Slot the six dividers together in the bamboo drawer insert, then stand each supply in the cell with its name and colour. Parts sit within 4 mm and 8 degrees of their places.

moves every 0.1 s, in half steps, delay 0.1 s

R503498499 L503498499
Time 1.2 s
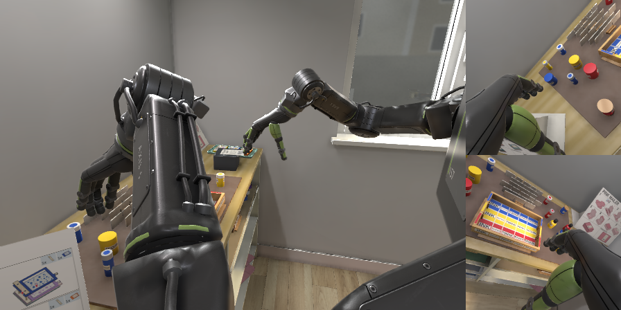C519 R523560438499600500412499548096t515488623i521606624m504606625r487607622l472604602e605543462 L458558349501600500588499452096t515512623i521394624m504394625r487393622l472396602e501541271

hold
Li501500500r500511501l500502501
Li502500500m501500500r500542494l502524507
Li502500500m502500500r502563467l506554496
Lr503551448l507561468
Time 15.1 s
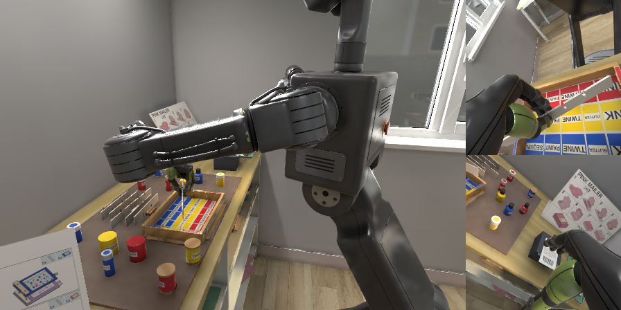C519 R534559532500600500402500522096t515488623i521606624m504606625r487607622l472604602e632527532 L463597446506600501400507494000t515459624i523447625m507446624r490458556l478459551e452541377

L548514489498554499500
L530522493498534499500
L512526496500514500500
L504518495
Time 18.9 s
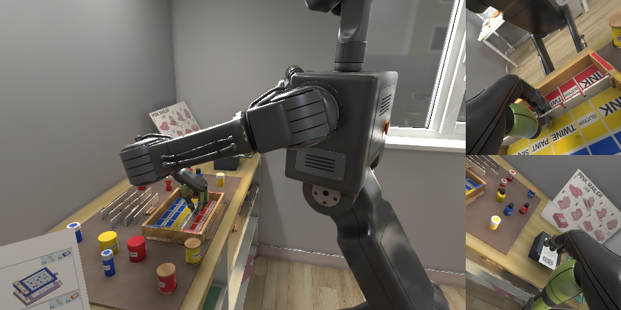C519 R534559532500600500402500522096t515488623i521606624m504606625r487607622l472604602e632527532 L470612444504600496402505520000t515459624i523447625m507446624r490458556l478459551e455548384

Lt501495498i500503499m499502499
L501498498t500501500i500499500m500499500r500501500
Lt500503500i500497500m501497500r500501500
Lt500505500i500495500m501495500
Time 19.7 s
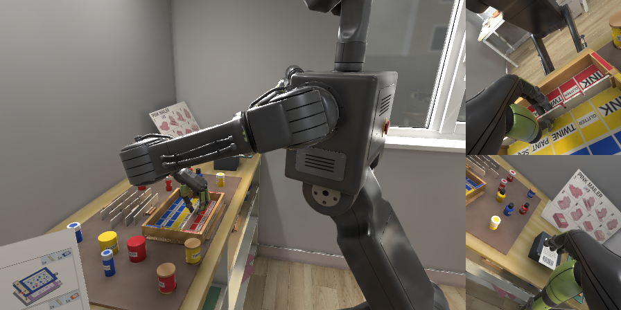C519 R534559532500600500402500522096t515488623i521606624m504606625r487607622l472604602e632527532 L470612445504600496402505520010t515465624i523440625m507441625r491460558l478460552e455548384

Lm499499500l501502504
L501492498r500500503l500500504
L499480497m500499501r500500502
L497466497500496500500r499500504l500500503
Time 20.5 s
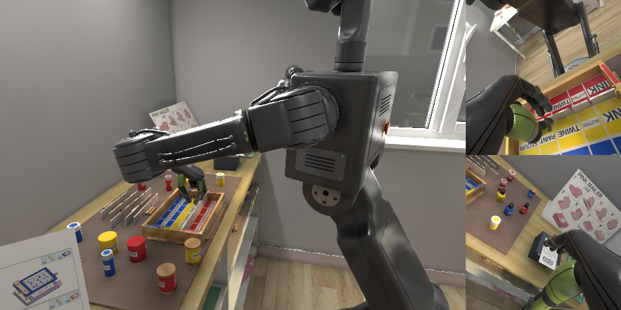C519 R534559532500600500402500522096t515488623i521606624m504606625r487607622l472604602e632527532 L466602445505600497400504497007t515463624i524442625m506442625r490460566l479461559e453544379

L456492506503428499500t500502501i500499500m500499500r500500501l500500501e498496449
L456496506502428501500t500499500i500501500m500501500r500499500l501500500e500498449
L456500506502428501500t500496498i500503499m499503499r500499498l501499498e503498448
L458500507502428501500t500504501i500498501m500498501r500500501l500500501e504498449
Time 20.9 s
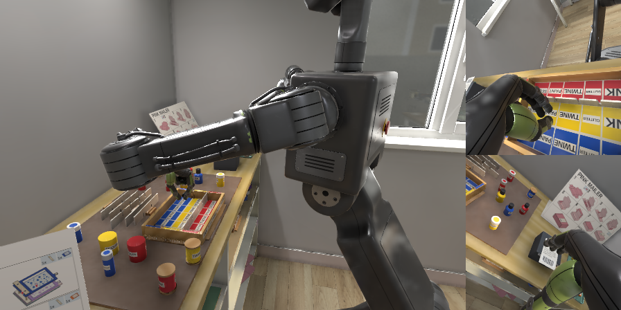C519 R534559532500600500402500522096t515488623i521606624m504606625r487607622l472604602e632527532 L457601447505600500413505451002t516460623i523443625m506443624r490460565l479461559e453543370

L458498507502428501500i500498501m500498501l500500501e505496453
L458498507503428499500r500500502e506496456
L458498507504430501500e505490460
L458498507504428501500e503486465
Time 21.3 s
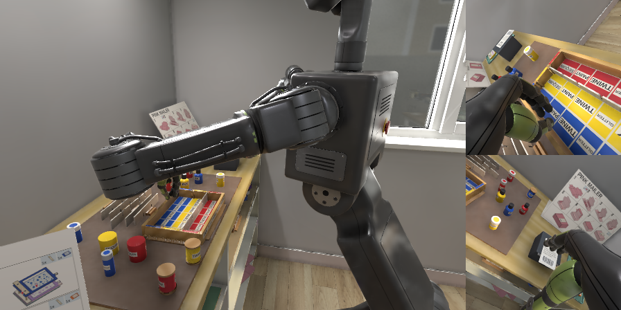C519 R534559532500600500402500522096t515488623i521606624m504606625r487607622l472604602e632527532 L446602450504600504456505411007t515464624i523442625m506442625r490460566l479461559e454541358

L459496509502426501500
L459498509502426501500
L459500509502428501500
L460498508502428501500e503508499
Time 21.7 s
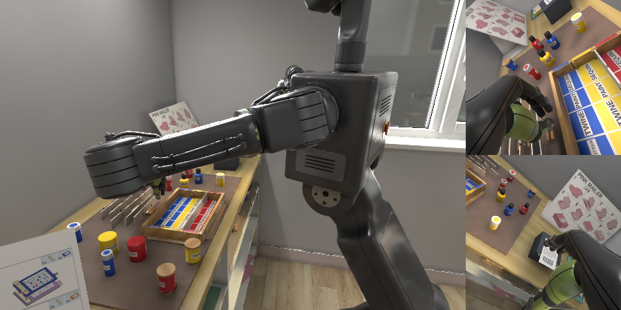C519 R534559532500600500402500522096t515488623i521606624m504606625r487607622l472604602e632527532 L437602452500600506508506401007t515465624i523442625m506442625r490460566l479461559e454538354

L459498509502426501500
L459498509502426501500
L456496511504426501500
L456498511501426503500
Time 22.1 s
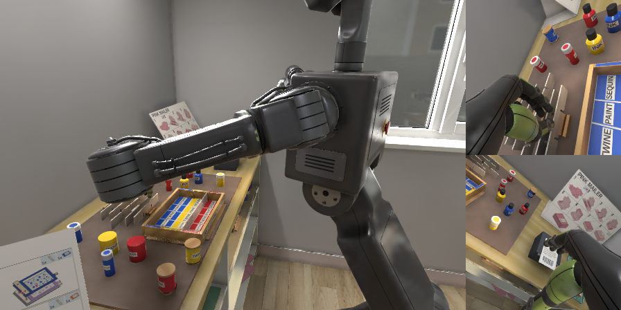C519 R534559532500600500402500522096t515488623i521606624m504606625r487607622l472604602e632527532 L428602454497600506558507419007t515465624i523442625m506442625r490460566l479461559e454543357

L455498508501424503500
L457500509501426503500
L461504508500432500500e497516565
L468510506498440499500e499512565
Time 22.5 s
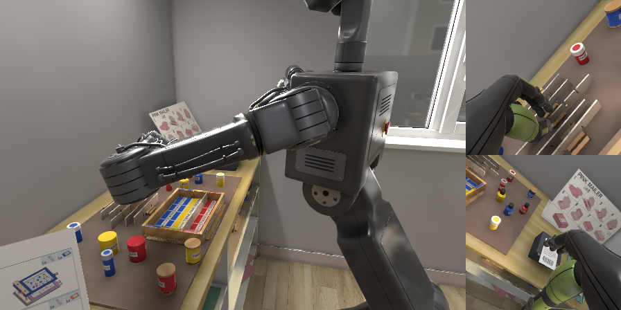C519 R534559532500600500402500522096t515488623i521606624m504606625r487607622l472604602e632527532 L419602456493600505588508454007t515465624i523442625m506442625r490460566l479461559e454547365

L478518501497460501500e503514547
L490524499499482502500e504514525
L497518497500494500500
hold
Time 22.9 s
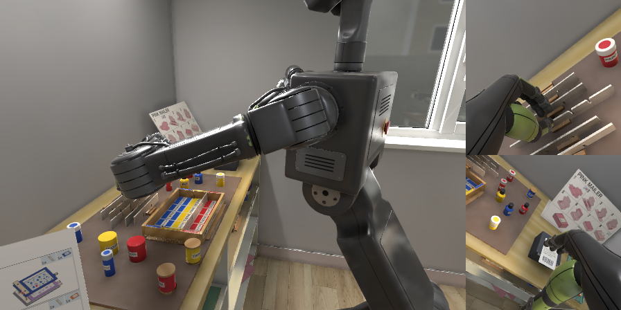C519 R534559532500600500402500522096t515488623i521606624m504606625r487607622l472604602e632527532 L415606457492600502597508477007t515465624i523442625m506442625r490460566l479461559e455550375

hold
hold
L503506497
L504514495
L502524494
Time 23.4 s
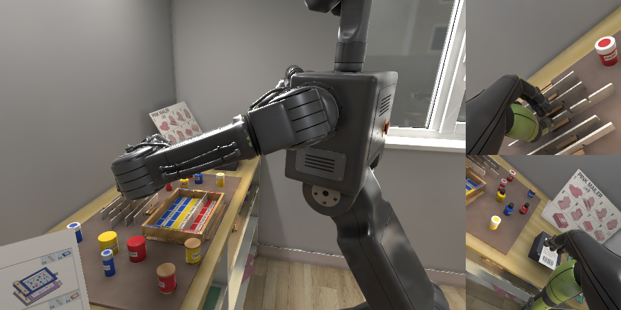C519 R534559532500600500402500522096t515488623i521606624m504606625r487607622l472604602e632527532 L415608457492600502597508477007t515465624i523442625m506442625r490460566l479461559e455551374

L501526498
L501522498
L501514498t500496500i500505500m500504500
L499506497
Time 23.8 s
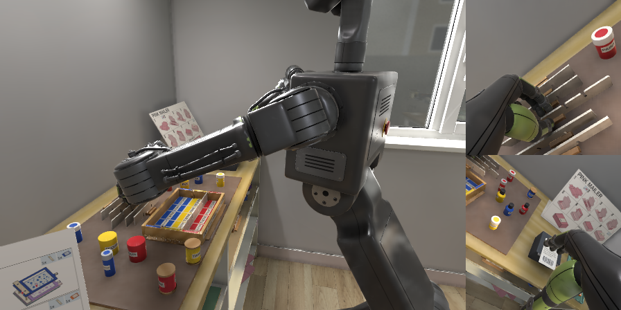C519 R534559532500600500402500522096t515488623i521606624m504606625r487607622l472604602e632527532 L415612457492600502597508477007t515465624i523442625m506442625r490460566l479461559e456553375

L498500499t500496500i500505500m500504500
Lt500496500i500499499m500499500
Lt500497499i500502499m500501499
Lt501490496i499506498m500504498r500500498l500500498
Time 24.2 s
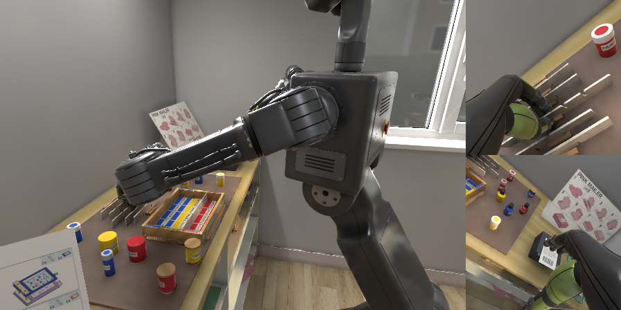C519 R534559532500600500402500522096t515488623i521606624m504606625r487607622l472604602e632527532 L415613457492600502597508477001t515461625i524445625m506445625r490460566l479461559e456553375

Lt502484493i498511496m499509496r500500497
L501496498t502482493i497511496m499509496r500500497l501500497
L501482498r500500497
L501466498r500500497l501499498
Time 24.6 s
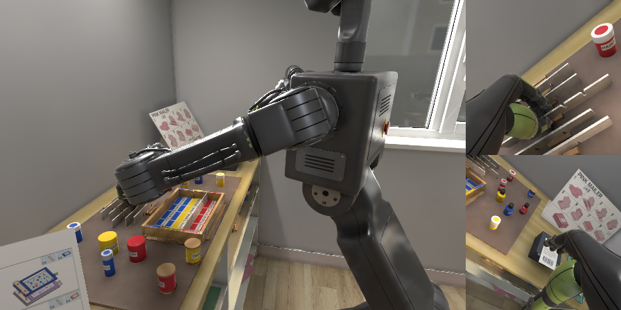C519 R534559532500600500402500522096t515488623i521606624m504606625r487607622l472604602e632527532 L415613457492600502597508477000t515460624i523447625m506447624r490460563l479461557e456553375

L503448497500506500500t502483493r500500497l501499498
L508440494500516500500r500500497l500500498
L515446492500536500500l500500498e490466461
L524460491500554500500r500499497l500500498e492466447
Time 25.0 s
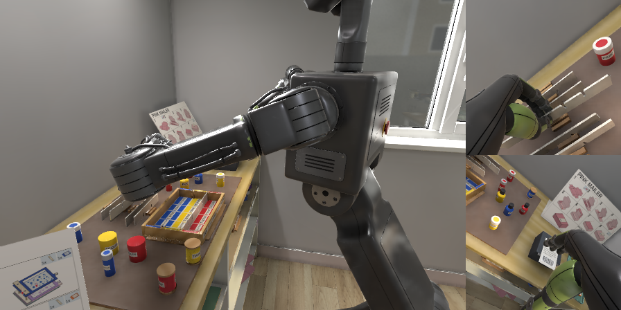C519 R534559532500600500402500522096t515488623i521606624m504606625r487607622l472604602e632527532 L416603457492600503595508469000t515460624i523447625m506447624r490460560l479460554e454547370

L529478489500564500500
L531490489500568500500l500499498
L531494489500570500500
L533496490499570497500r500499499
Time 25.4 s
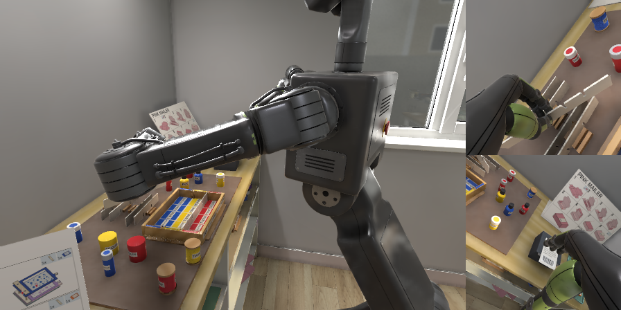C519 R534559532500600500402500522096t515488623i521606624m504606625r487607622l472604602e632527532 L422599455494600505574508433000t515460624i523447625m506447624r490459557l479460552e454544361

L533498490499570497500
L530498491500570500500
L530496491500570500500r499499499l500499500
L531496489498570499500
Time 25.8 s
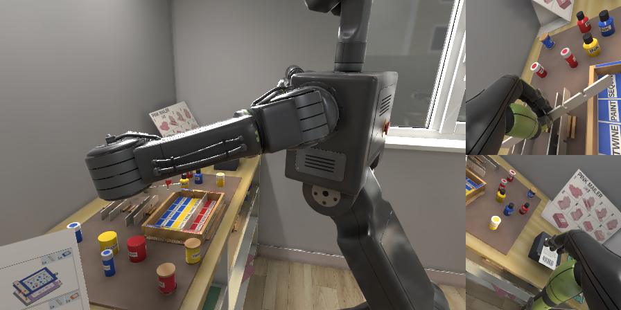C519 R534559532500600500402500522096t515488623i521606624m504606625r487607622l472604602e632527532 L429598454498600507525507403000t515460624i523447625m506447624r490458556l478459551e454539355

L532496492500570500500
L534496492500570500500
L534496492500572500500
L532496492500572500500
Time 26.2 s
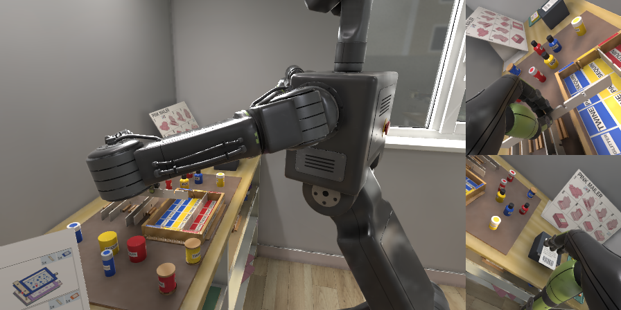C519 R534559532500600500402500522096t515488623i521606624m504606625r487607622l472604602e632527532 L436597452502600507474507404000t515460624i523447625m506447624r489458556l478458551e454542359

L532498492498572499500e494504549
L532496492498570499500e492498554
L532496492500570500500
L533496490500570500500
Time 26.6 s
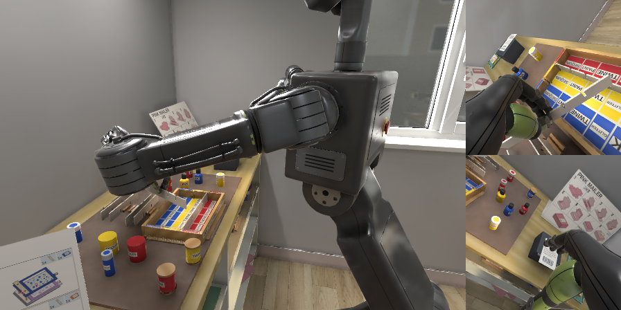C519 R534559532500600500402500522096t515488623i521606624m504606625r487607622l472604602e632527532 L443597450505600504429507430000t515460624i523447625m506447624r489458556l478458551e453543369

L532496492499570502500
L532496492497570501500
L532496492498570499500
L532498492498568499500e504494556
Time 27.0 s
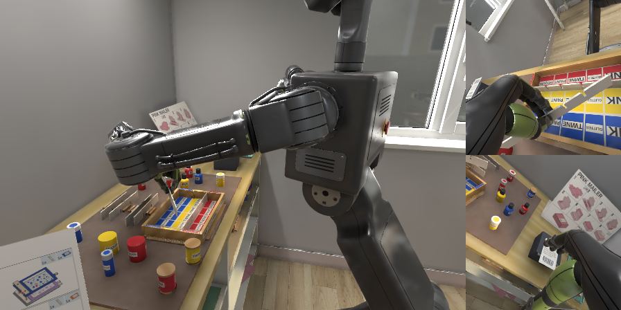C519 R534559532500600500402500522096t515488623i521606624m504606625r487607622l472604602e632527532 L449597449506600501405506469000t515460624i523447625m506447624r489458556l478458551e453543378

L530506491500560500500e503492547
L525512494500550500500
L515520494500532500500
L508526496500514500500
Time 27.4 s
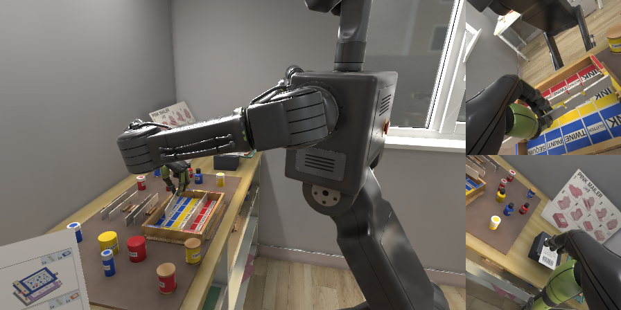C519 R534559532500600500402500522096t515488623i521606624m504606625r487607622l472604602e632527532 L456598448507600498402507517000t515460624i523447625m506447624r489458556l478458551e454543389

L503518497500504500500
hold
hold
hold
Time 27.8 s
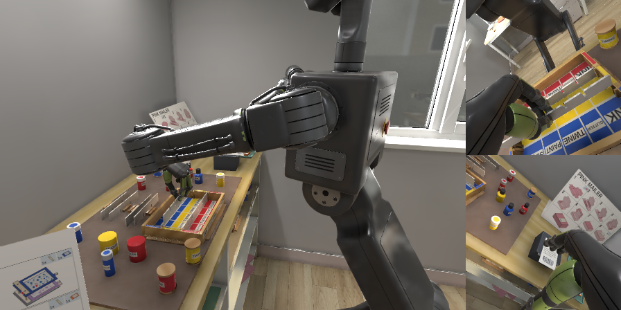C519 R534559532500600500402500522096t515488623i521606624m504606625r487607622l472604602e632527532 L456602448507600498402507521000t515460624i523447625m506447624r489458556l478458551e454544390

L499498496501500503500
L499498496505502504500
L499500496508504503500
L499504496
L499508496
